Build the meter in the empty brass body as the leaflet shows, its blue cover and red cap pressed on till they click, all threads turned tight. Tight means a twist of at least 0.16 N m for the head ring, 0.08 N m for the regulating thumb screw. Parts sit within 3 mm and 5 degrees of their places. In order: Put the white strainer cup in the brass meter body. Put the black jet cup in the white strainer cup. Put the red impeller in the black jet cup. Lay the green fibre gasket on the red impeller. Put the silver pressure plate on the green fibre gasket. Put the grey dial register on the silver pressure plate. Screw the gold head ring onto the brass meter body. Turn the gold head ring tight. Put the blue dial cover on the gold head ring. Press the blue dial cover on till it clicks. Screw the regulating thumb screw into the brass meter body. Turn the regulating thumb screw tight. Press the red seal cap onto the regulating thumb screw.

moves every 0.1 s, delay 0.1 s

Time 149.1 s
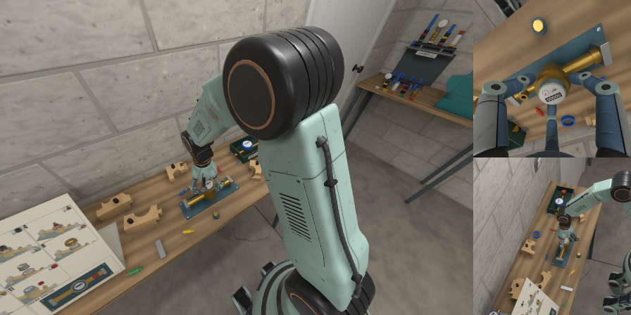C547 R474647341500600500405500532061t500462647i534519647m467519646e515524294

R500500500500447499500
R500500500500447499500
R500500500500447500500
R500500500500449500500
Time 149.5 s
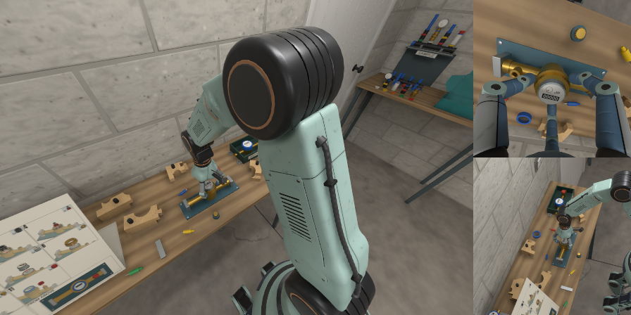C547 R474647341500600500416500446061t500462647i534519647m467519646e515524294

R500500500500458500500
R500500500500469500500
R500500500500483500500
hold
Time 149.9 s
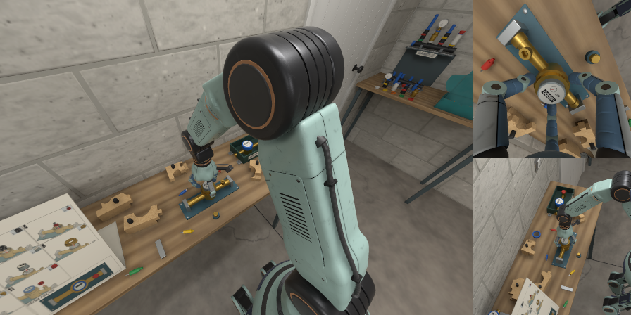C547 R474647341500600500449500414061t500462647i534519647m467519646e515524294

hold
R500500501501502500500t500505500i496498500m504498500
hold
R500500500500502500500t500505500i496498500m504498500
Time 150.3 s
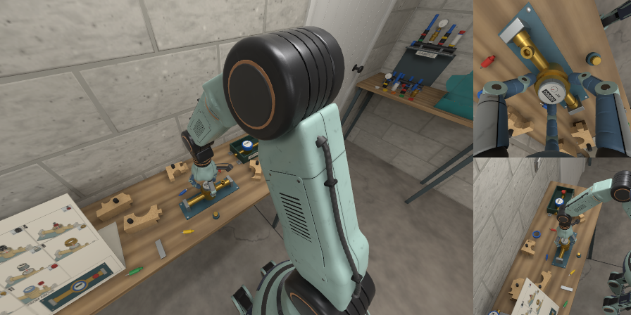C547 R474647342500600500450500414057t500464647i532518647m468518646e515524294

R500500499499503500500t500505500i496498500m504498500
R500500500500512500500t500501500i499500500m501500500
R500500500500523500500t500507497i491495497m509495497
R500501499500537500500t500513496i483491494m516490494
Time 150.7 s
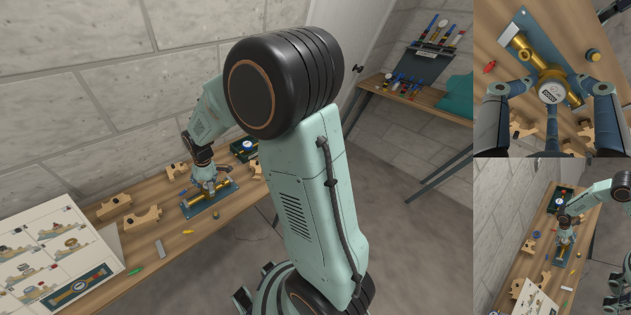C547 R474646341500600500439500421053t500466647i530517647m470518647e515524294

R500501500500548500500t500517494i479488491m521487491
R500500500500553500500
R500500500500554500500i480489492
R500500500500553501500
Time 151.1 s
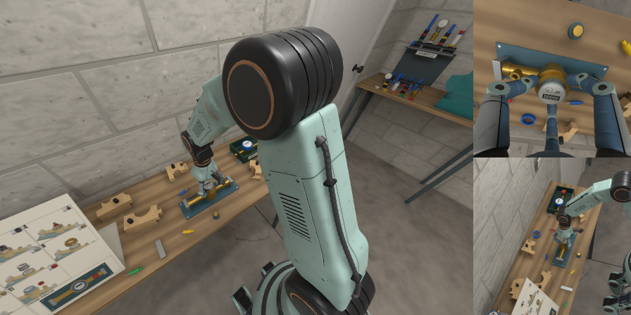C547 R474647341500600500402501480050t500467646i529516646m471516646e515524294

R500500500500554501500
R500500500500554500500
R500500500500554500500
R500500500500554501500
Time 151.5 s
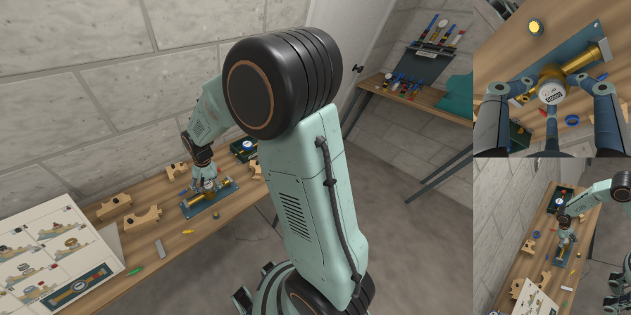C547 R474647341501600500418500557050t500468646i529516646m471516646e515524294

R500500500500553501500
R500500500500554500500
R500500500500554500500
R500500500500554500500
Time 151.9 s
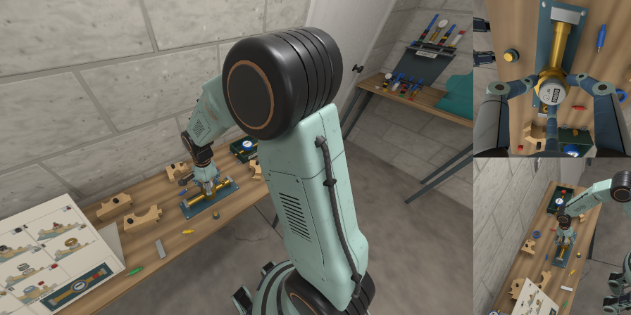C547 R474647341500600500484500599050t500468646i529516646m471516646e515524294

R500500500500553501500
R500500500500551501500
R500500500500549500500
R500500500500546500500
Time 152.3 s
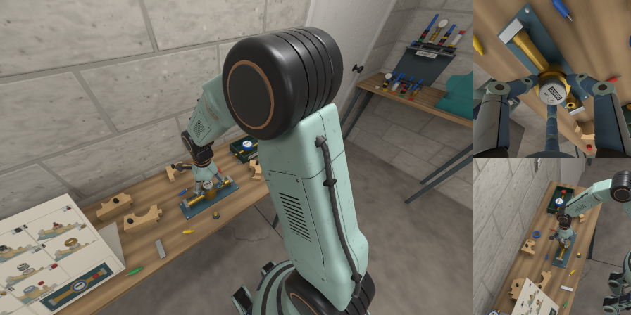C547 R474647341500600500566500575050t500467646i529516646m472516646e515524294

R500500500500545500500
R500500500500545500500
R500500500501542500500
R501500500501540500500
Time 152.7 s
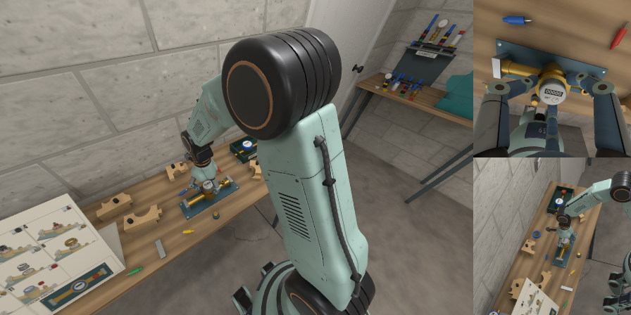C547 R474647341501600500596500527050t500467646i530515646m472517646e515524294

R501500501500538501500i478491492m517486492
R500500501500534501500
R501500501500528500500i476494492m515484493
R500500500500517500500i475499492m514479492
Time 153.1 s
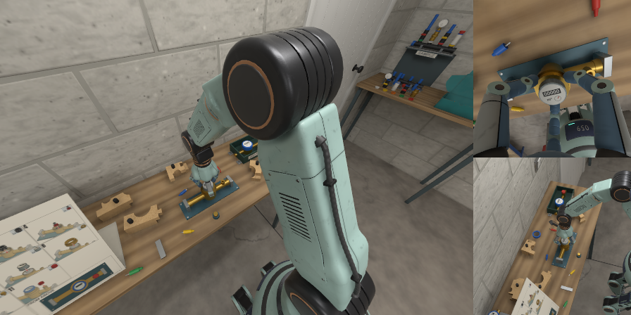C547 R474647341500600500596500471050t500467646i532508646m475523646e515524294

Ri474504492m512475492
Ri472506492m511472491
Ri472507492m510471491
Rt500513496i479502494m510478494
R501499499500501500500t500504499i494500499m504494499
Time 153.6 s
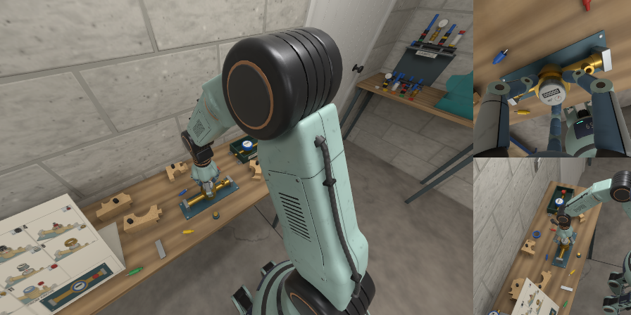C547 R474647342500600500595500468051t500467646i532508646m475524646e515524294

Rt500499500i501500500m500501500
R500499499500501500500t500497500i503502500m498502500
R500498499t500496500i504503500m496502500
R500493500
R499488502500499500500t500499500i502502500m498500500
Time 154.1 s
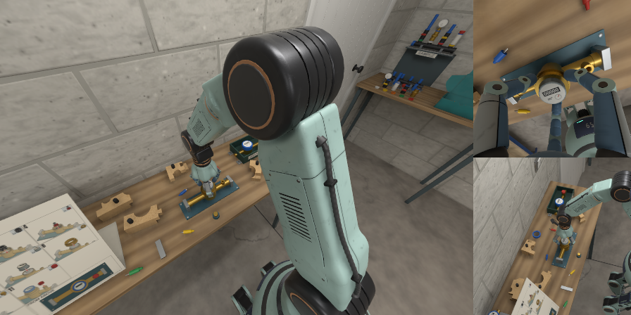C547 R474645341500600500594500467059t500463646i536510646m472526646e515523293

R496481509500491500500t500499500i500505500m497497500
R493477516500481499500i498506500m496495500
R489484527500468499500i498506500m496495500
R485496534500457499500
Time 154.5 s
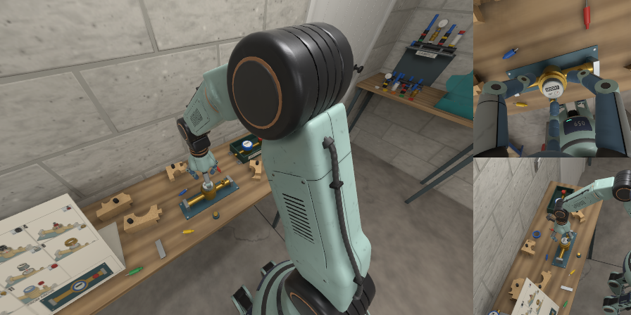C547 R472638347501600500599499487060t500462646i535515646m469522646e516523293

R483506538501451499500i499503500
R483511538501450499500m499499500
R484513537502449499500
R485514536502449500500
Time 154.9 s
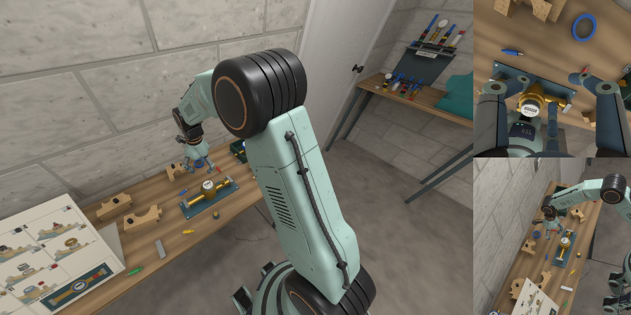C547 R465640363502600501582498557061t500462646i533519646m467520646e510531302

R485514536502449500500
R484513536502449500500
R486512532502450500500
R489511527502454500500
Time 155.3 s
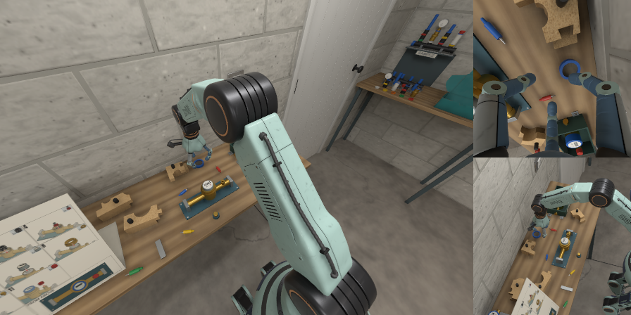C547 R458646378500600504520496598061t500462646i533519646m467519646e504542313

R492509520501465501500
R494508514501478501500
R498508509501490500500
R502508505
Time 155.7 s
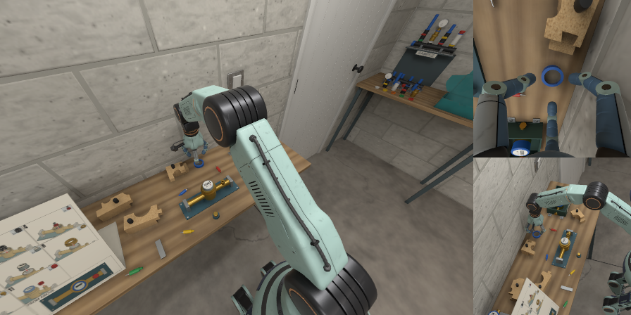C547 R454650387497600504475495597061t500462646i533519646m467519646e502550319

R502505502
R501502500500500500500
hold
R500500500
R500501500
